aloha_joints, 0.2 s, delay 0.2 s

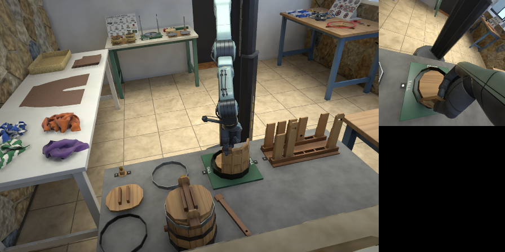R joints -31 48 29 7 -98 -164, 577 306 163, 23 7 -97, -94 -25 -24, 4, tips 16 24 149, 26 46 129, 7 48 129, -13 48 80. Torso joints 830. Base. Camera 1407 756 935, -65 -52 -56, -58 81 -8
[-0.548, 0.833, 0.504, 0.125, -1.718, -2.861, 0.04, 0.016, 0.024, 0.149, 0.026, 0.046, 0.129, 0.007, 0.048, 0.129, -0.013, 0.048, 0.080, 0.830, 0.000, 0.000, 0.000]

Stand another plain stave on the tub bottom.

[-0.550, 0.838, 0.466, 0.123, -1.671, -2.866, 0.00, 0.013, 0.058, 0.139, 0.026, 0.038, 0.123, 0.008, 0.042, 0.126, -0.013, 0.048, 0.080, 0.830, 0.000, 0.000, 0.000]
